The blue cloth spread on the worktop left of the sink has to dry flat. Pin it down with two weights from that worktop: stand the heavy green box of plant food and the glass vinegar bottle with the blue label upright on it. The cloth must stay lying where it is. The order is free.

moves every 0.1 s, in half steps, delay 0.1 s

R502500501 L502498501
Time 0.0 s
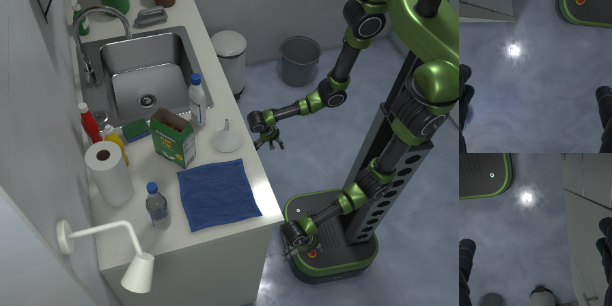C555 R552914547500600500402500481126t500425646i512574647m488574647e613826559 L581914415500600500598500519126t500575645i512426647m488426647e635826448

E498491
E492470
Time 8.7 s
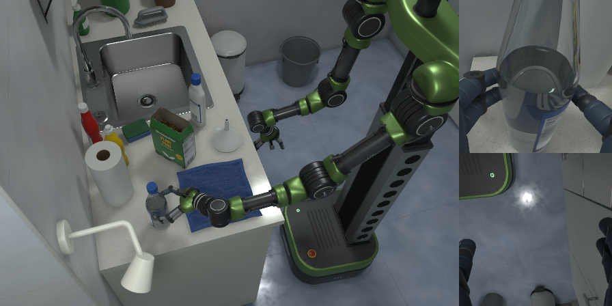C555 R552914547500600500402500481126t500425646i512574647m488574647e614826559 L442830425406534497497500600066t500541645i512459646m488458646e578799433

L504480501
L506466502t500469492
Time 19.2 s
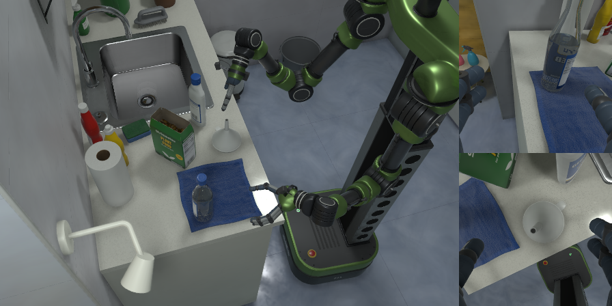C555 R499798525472595487518519597112t500435645i512564647m488564647e574814555 L525815418406534497497500600107t500563646i512439647m488439647e642827452

R377458433494526482500
R375472432497526481500
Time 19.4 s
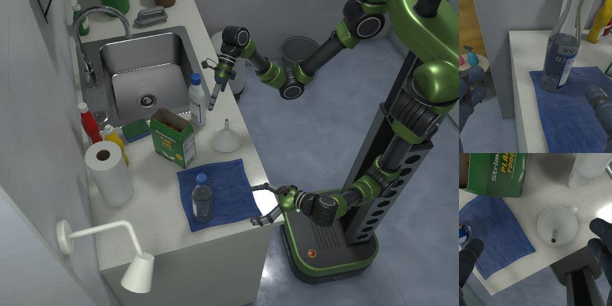C555 R488793519477596486527520594112t500435645i512564647m488564647e564806552 L525815418406534497497500600107t500563646i512439647m488439647e642827452

R371490433503526480500
R372506437508526479500
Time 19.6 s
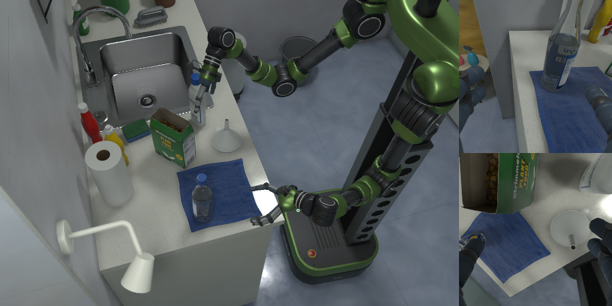C555 R477790513483597486536520591112t500435645i512564647m488564647e555798548 L525815418406534497497500600107t500563646i512439647m488439647e642827452

R383524449512524478500
R402536462515520481500
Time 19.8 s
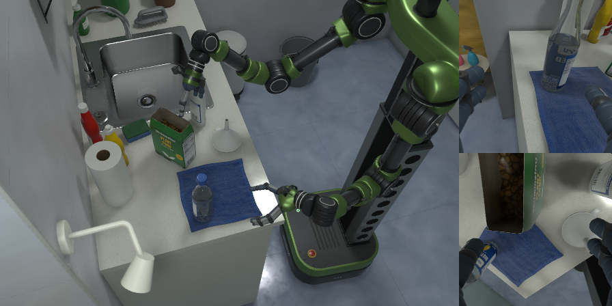C555 R465790507489599489544515588112t500435645i512564647m488564647e547788544 L525815418406534497497500600107t500563646i512439647m488439647e642827452

R429540477516516486500
R454534488513510491500
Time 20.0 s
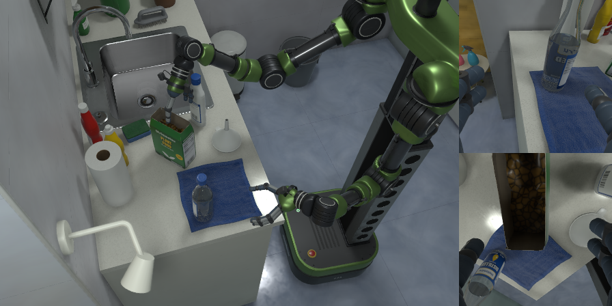C555 R455793503496600494551508586112t500435645i512564647m488564647e542778540 L525815418406534497497500600107t500563646i512439647m488439647e642827452

R478522496507506496500
R493512502
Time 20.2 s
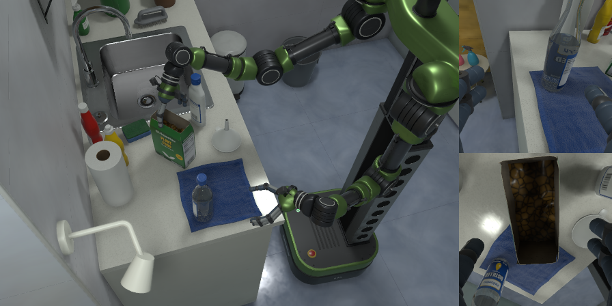C555 R450796501500600498554502584112t500435645i512564647m488564647e539771538 L525815418406534497497500600107t500563646i512439647m488439647e642827452

hold
hold
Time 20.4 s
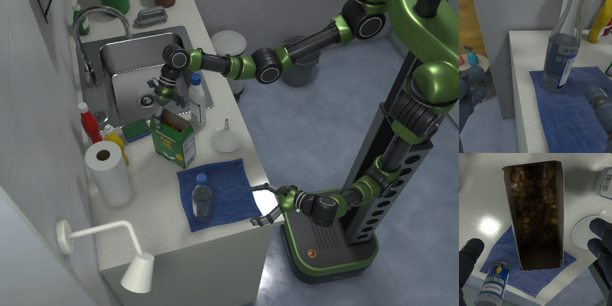C555 R449797501501600500555500583112t500435645i512564647m488564647e538770538 L525815418406534497497500600107t500563646i512439647m488439647e642827452

hold
hold
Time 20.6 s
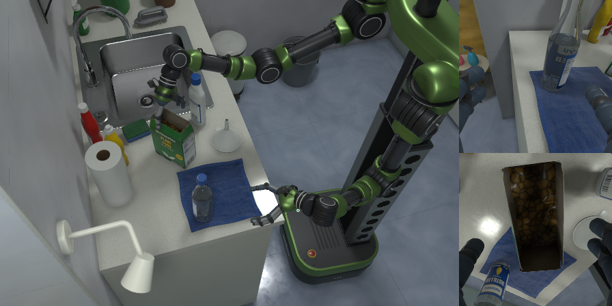C555 R449797501500600500555500583112t500435645i512564647m488564647e538770538 L525815418406534497497500600107t500563646i512439647m488439647e642827452

hold
R505498503
hold
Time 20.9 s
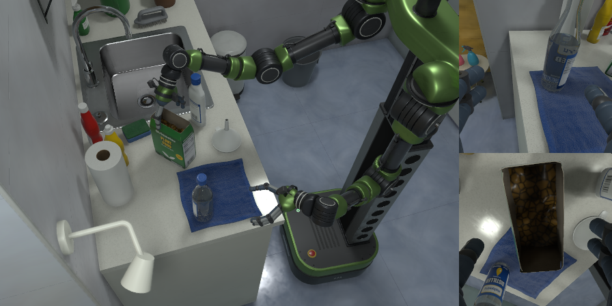C555 R449798501500600500555500583112t500435645i512564647m488564647e538770538 L525815418406534497497500600107t500563646i512439647m488439647e642827452

R505496503
hold
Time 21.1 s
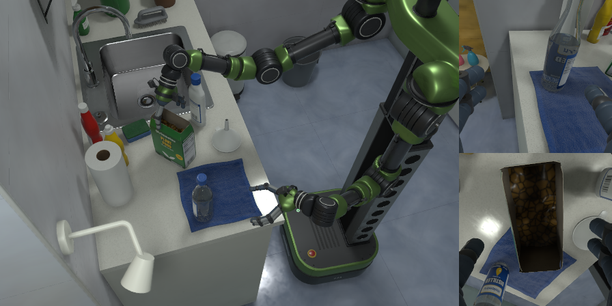C555 R449798502500600500555500583112t500435645i512564647m488564647e538771538 L525815418406534497497500600107t500563646i512439647m488439647e642827452

hold
hold
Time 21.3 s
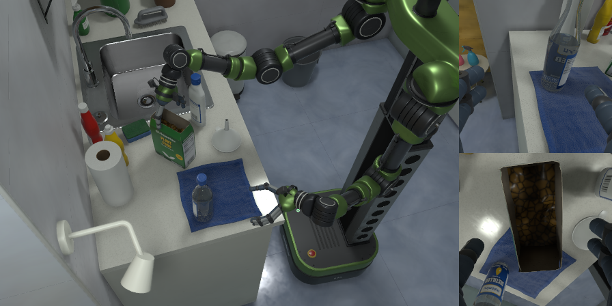C555 R449797502500600500555500583112t500435645i512564647m488564647e538771538 L525815418406534497497500600107t500563646i512439647m488439647e642827452

R502508501t500501500
R501522502t500510502i500493501m500493501
R501540502t500503500i500498500m500498500
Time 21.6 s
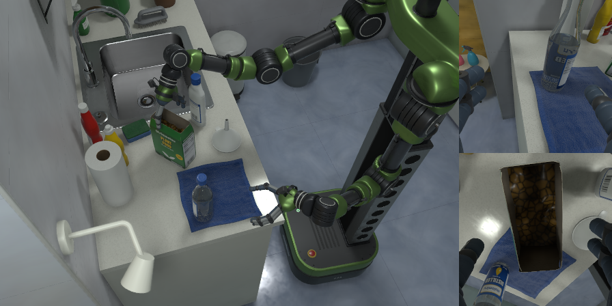C555 R449798502500600500555500583112t500435645i512564647m488564647e538771538 L525815418406534497497500600107t500563646i512439647m488439647e642827452

R501554502t500509501i500494501m500494501
R501566502t500522500i500484501m500484501
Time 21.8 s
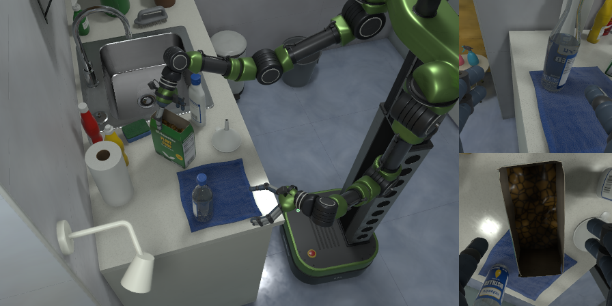C555 R449801502500600500555500583103t500440647i512561647m488561647e539772538 L525815418406534497497500600107t500563646i512439647m488439647e642827452

R501572502t500504500i500497500m500497500
R502566501t500492499i500503499m500503499
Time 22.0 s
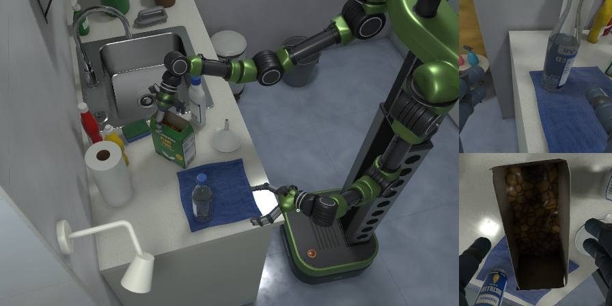C555 R449807502500600500555500583093t500446647i512557648m488557648e540774538 L525815418406534497497500600107t500563646i512439647m488439647e642827452

R504556501
R504540501
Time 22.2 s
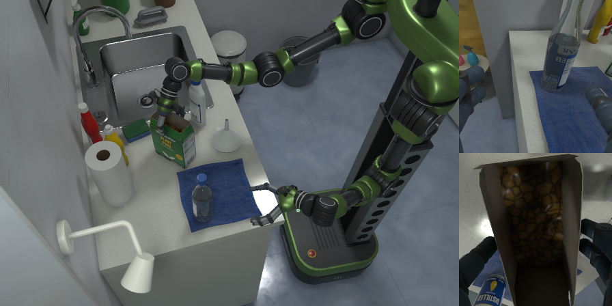C555 R449813502500600500555500583090t500448647i512555648m488555648e541776539 L525815418406534497497500600107t500563646i512439647m488439647e642827452

R504528501
R503516503
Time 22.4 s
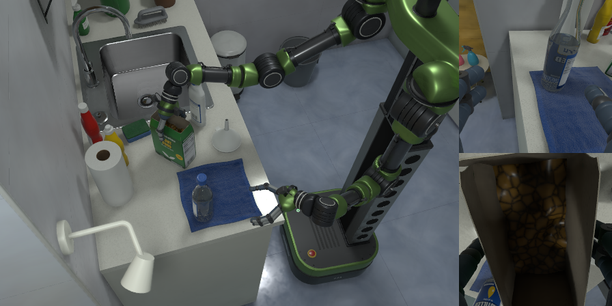C555 R449817502500600500555500583102t500439646i512559647m488559647e541777539 L525815418406534497497500600107t500563646i512439647m488439647e642827452

hold
hold
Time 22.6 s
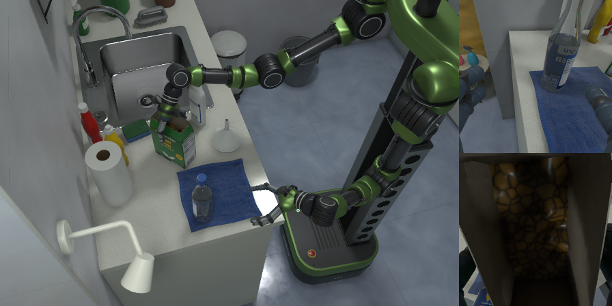C555 R449819502500600500555500583104t500439646i512559647m488559647e542778539 L525815418406534497497500600107t500563646i512439647m488439647e642827452

hold
Rt500503500i500497500m500497500
Rt500504500i500496500m500496500
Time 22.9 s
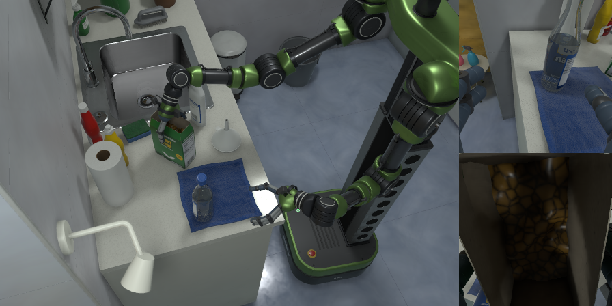C555 R449820502500600500555500583101t500440646i512558647m488558647e542778539 L525815418406534497497500600107t500563646i512439647m488439647e642827452

hold
Rt500504500i500496500m500496500
Rt500504500i500496500m500496500
Rt500504500i500496500m500496500
Rt500504500i500496500m500496500
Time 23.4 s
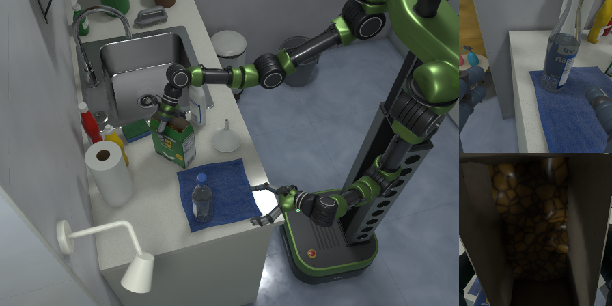C555 R449820502500600500555500583091t500445646i512553647m488553647e542778539 L525815418406534497497500600107t500563646i512439647m488439647e642827452

Rt500504500i500496500m500496500
Rt500504500i500496500m500496500
Rt500504500i500496500m500496500
Rt500504500i500496500m500496500
Rt500504500i500496500m500496500
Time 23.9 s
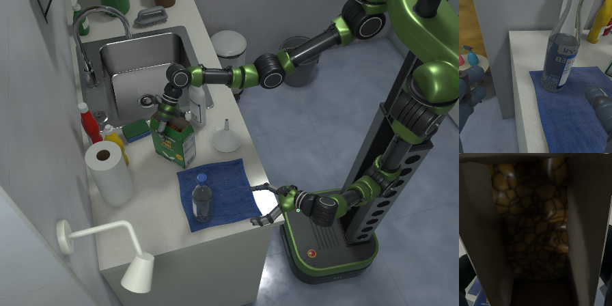C555 R449820502500600500555500583081t500450646i512548647m488548647e542778539 L525815418406534497497500600107t500563646i512439647m488439647e642827452

Rt500503500i500498500m500498500
Rt500511500i500492500m500492500
Rt500519498i500486499m500486499
Rt500521498i500484499m500484499
R504496501t500522498i500482499m500482499
R504490501t500521498
R504480501
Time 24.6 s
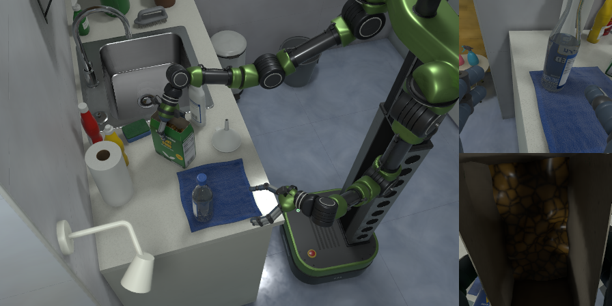C555 R449820502500600500555500583077t500453645i512547647m488547647e542778539 L525815418406534497497500600107t500563646i512439647m488439647e642827452

R506466500
R507454498
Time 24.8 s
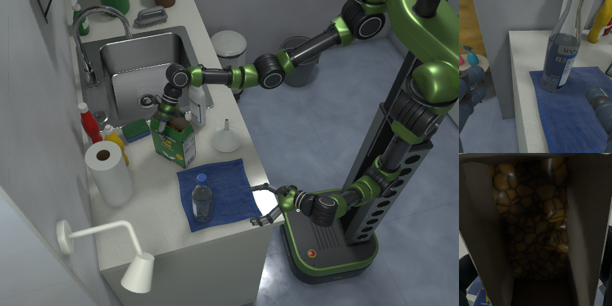C555 R449819502501600500555500583077t500453645i512547647m488547647e542778539 L525815418406534497497500600107t500563646i512439647m488439647e642827452

R509454496
R512456495
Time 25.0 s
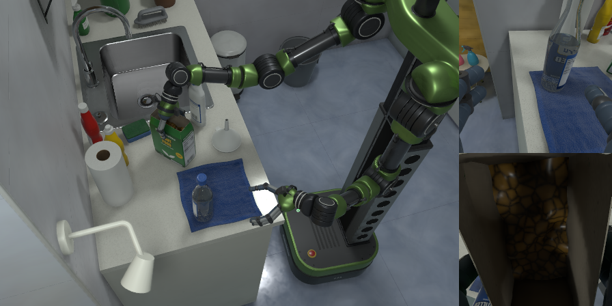C555 R449816501500600500555500583077t500453645i512547647m488547647e542778539 L525815418406534497497500600107t500563646i512439647m488439647e642827452

R509468496
hold
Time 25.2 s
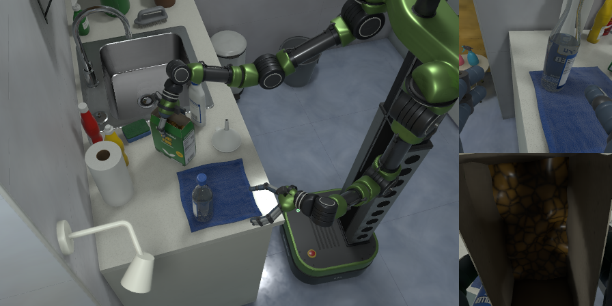C555 R450813501500600500555500583077t500453645i512547647m488547647e542777538 L525815418406534497497500600107t500563646i512439647m488439647e642827452

hold
hold
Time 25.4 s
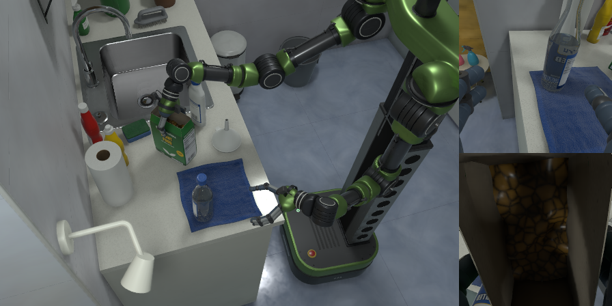C555 R450812501500600500555500583077t500453645i512547647m488547647e541777538 L525815418406534497497500600107t500563646i512439647m488439647e642827452

hold
hold
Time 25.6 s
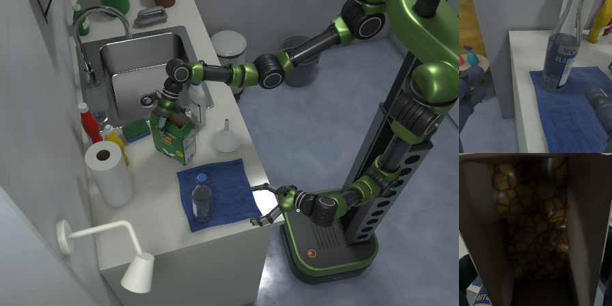C555 R450812501500600500555500583077t500453645i512547647m488547647e541777538 L525815418406534497497500600107t500563646i512439647m488439647e642827452

hold
R506488502
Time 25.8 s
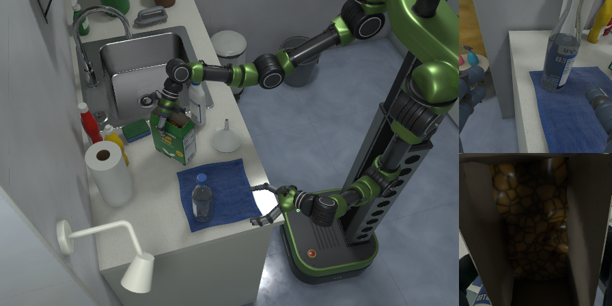C555 R450812501500600500555500583077t500453645i512547647m488547647e541777538 L525815418406534497497500600107t500563646i512439647m488439647e642827452

R508488502
hold
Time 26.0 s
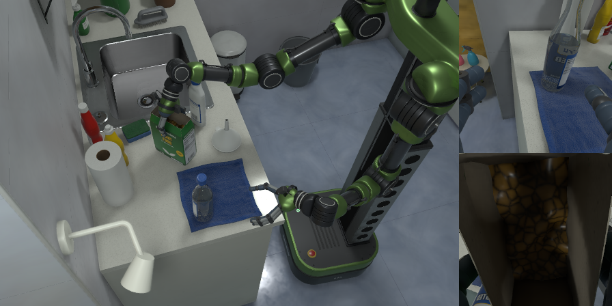C555 R450812501500600500555500583077t500453645i512547647m488547647e541777538 L525815418406534497497500600107t500563646i512439647m488439647e642827452

hold
hold
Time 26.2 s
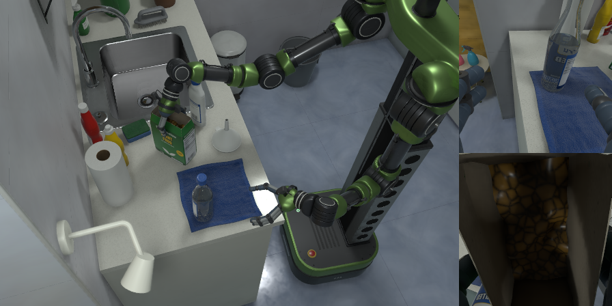C555 R450812501500600500555500583077t500453645i512547647m488547647e542777538 L525815418406534497497500600107t500563646i512439647m488439647e642827452

R504490501
hold
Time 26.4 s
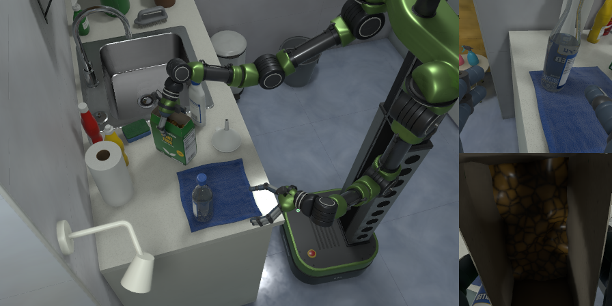C555 R450812501500600500555500583077t500453645i512547647m488547647e542777538 L525815418406534497497500600107t500563646i512439647m488439647e642827452

R509488496
R517486490500498500500
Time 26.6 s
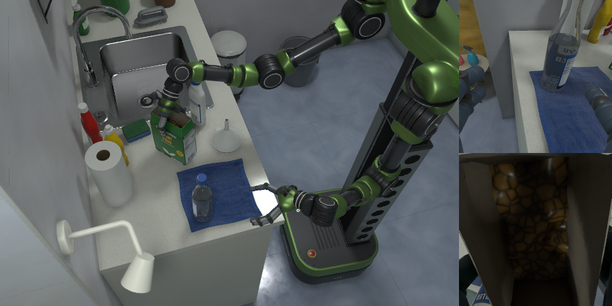C555 R450812501500600500555500583077t500453645i512547647m488547647e542777538 L525815418406534497497500600107t500563646i512439647m488439647e642827452

R530482479500494500500
R543478470500490500500
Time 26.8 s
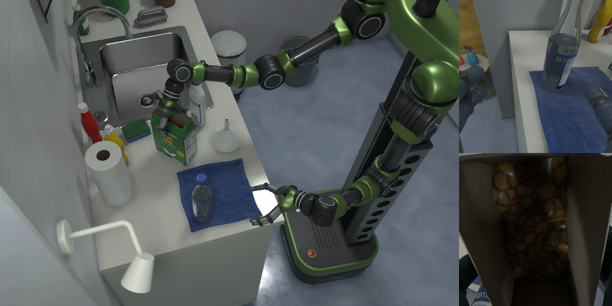C555 R452811500500600500555500584077t500453645i512547647m488547647e542778538 L525815418406534497497500600107t500563646i512439647m488439647e642827452

R557476457500486500500
R572476447500480500500
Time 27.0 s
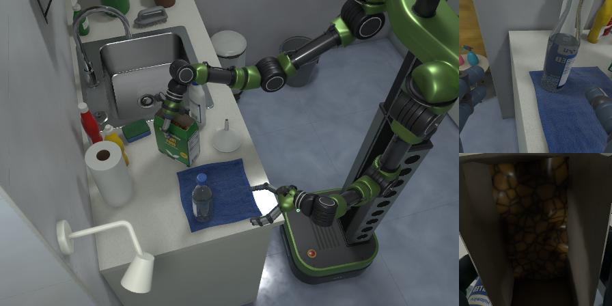C555 R455810497500600500552500585077t500453645i512547647m488547647e543780537 L525815418406534497497500600107t500563646i512439647m488439647e642827452

R583478437500474500500
R588480432500470500500
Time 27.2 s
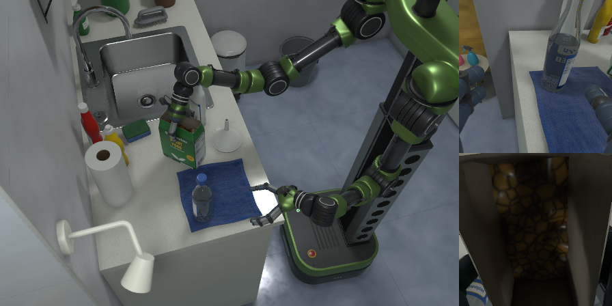C555 R461809491500600500546500589077t500453645i512547647m488547647e546783535 L525815418406534497497500600107t500563646i512439647m488439647e642827452

R591482431500468500500
R591486429500468500500
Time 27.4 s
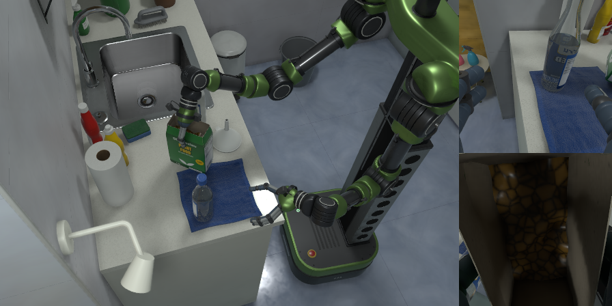C555 R469808485500600500538500593077t500453645i512547647m488547647e549786532 L525815418406534497497500600107t500563646i512439647m488439647e642827452

R591488431500470500500
R591492431500472500500
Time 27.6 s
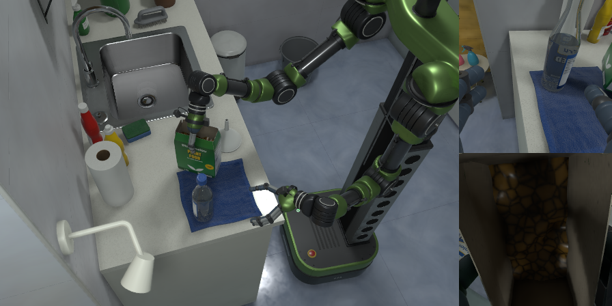C555 R477807479500600500528500596077t500453645i512547647m488547647e553789529 L525815418406534497497500600107t500563646i512439647m488439647e642827452

R585498436500478500500
R577506442500484500500
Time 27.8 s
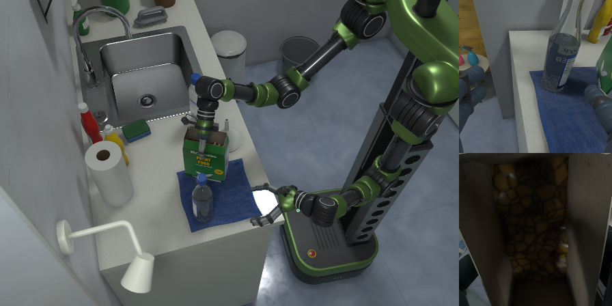C555 R485808472499600500520500598077t500453645i512547647m488547647e556791526 L525815418406534497497500600107t500563646i512439647m488439647e642827452

R561518456
R541528471
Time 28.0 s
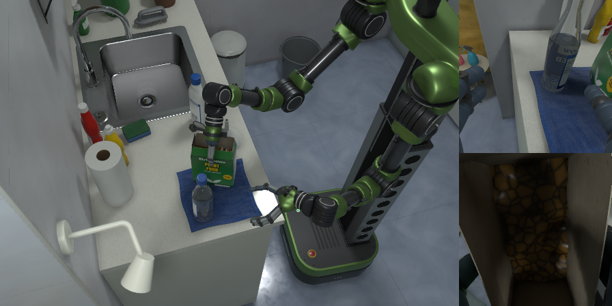C555 R491809467499600500515500599077t500453645i512547647m488547647e560793524 L525815418406534497497500600107t500563646i512439647m488439647e642827452

R522532487
R511528497
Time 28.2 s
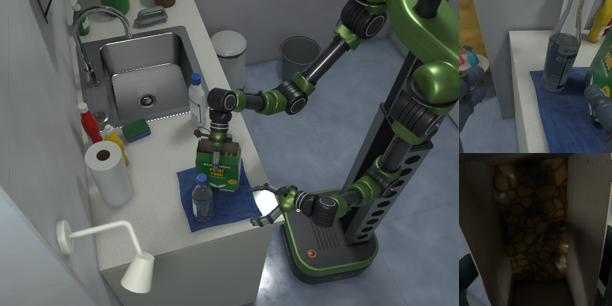C555 R495812464499600500515500599077t500453645i512547647m488547647e562796523 L525815418406534497497500600107t500563646i512439647m488439647e642827452

R506522502
R503518503
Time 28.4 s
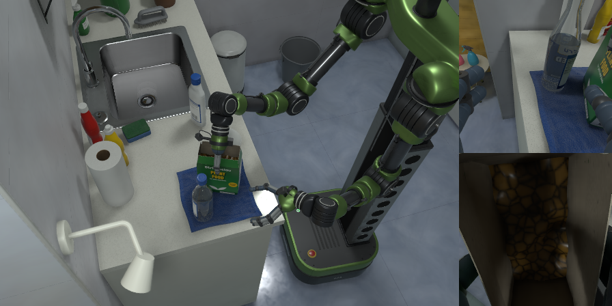C555 R495816464500600500515500599077t500453645i512547647m488547647e564797523 L525815418406534497497500600107t500563646i512439647m488439647e642827452

R503510503
hold
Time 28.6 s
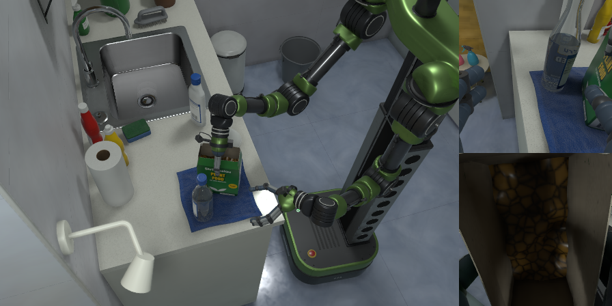C555 R495818464500600500515500599077t500453645i512547647m488547647e565798524 L525815418406534497497500600107t500563646i512439647m488439647e642827452

hold
hold
